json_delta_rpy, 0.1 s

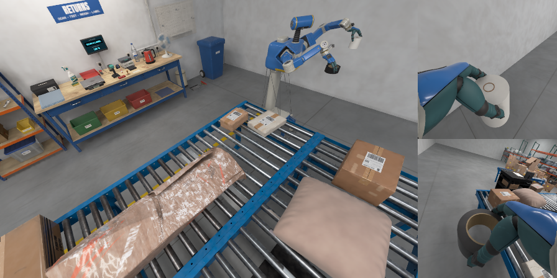R 567 -244 1244, 28 31 -91, 74 -67 0, 96, tips 15 -14 121, 21 111 120, 4 107 125. L 528 418 1320, 51 -15 -85, -40 -91 -8, 88, tips 16 0 125, 21 -108 123, 4 -98 126. Base. Camera 1023 -2140 2012, -57 44 -69, 68 73 -10

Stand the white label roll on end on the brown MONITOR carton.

{"right": {"grip": 0.98}, "left": {"grip": 0.76}, "base": {"forward": 1.1, "left": 0.0, "turn_left": -0.1}}
